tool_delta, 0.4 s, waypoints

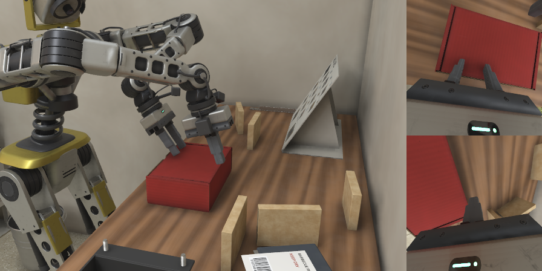R 41 399 934, 31 95 -8, 91 -32 -26, 0. L -70 426 1073, 55 82 -16, -27 0 -96, 44. Base. Camera 515, 0 34 94, 100 0 0

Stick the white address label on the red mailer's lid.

R456523465500518547515 L546444471498490504504 B500500500
